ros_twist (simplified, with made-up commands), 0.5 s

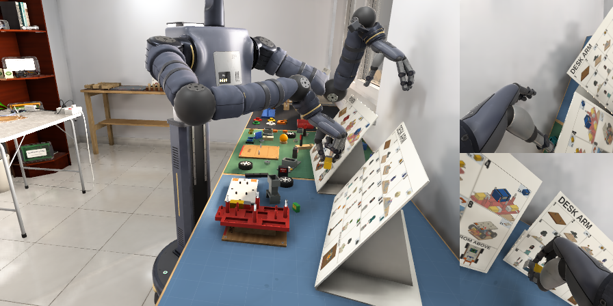R 520 20 905, 0 0 -100, 91 41 0, 6, tips 15 31 124, 16 59 125, 7 45 63, -10 42 56, -22 41 51. L 555 265 1094, 0 0 -100, -100 0 0, 96, tips 15 12 123, 21 -106 124, 4 -106 125, -13 -107 122, -28 -104 102. Base. Camera 928 -771 1216, -68 66 -33, 70 72 0

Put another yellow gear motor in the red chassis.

right_twist: {linear: {x: 0.000, y: -0.001, z: 0.000}, angular: {x: 0.00, y: 0.00, z: 0.00}}
right_gripper: {position: 0.000}
right_thumb: {thumb_x: 0.000, thumb_y: 0.000, thumb_z: 0.000}
right_index: {index_x: 0.000, index_y: 0.000, index_z: 0.000}
right_middle: {middle_x: 0.000, middle_y: 0.000, middle_z: 0.000}
right_ring: {ring_x: 0.000, ring_y: 0.000, ring_z: 0.000}
right_little: {little_x: 0.000, little_y: 0.000, little_z: 0.000}
left_twist: {linear: {x: 0.000, y: 0.000, z: 0.000}, angular: {x: 0.00, y: 0.00, z: 0.00}}
left_gripper: {position: 0.096}
left_thumb: {thumb_x: 0.000, thumb_y: 0.000, thumb_z: 0.000}
left_index: {index_x: 0.000, index_y: 0.000, index_z: 0.000}
left_middle: {middle_x: 0.000, middle_y: 0.000, middle_z: 0.000}
left_ring: {ring_x: 0.000, ring_y: 0.000, ring_z: 0.000}
left_little: {little_x: 0.000, little_y: 0.000, little_z: 0.000}
cmd_vel: {linear: {x: 0.000, y: 0.000}, angular: {z: -0.107}}
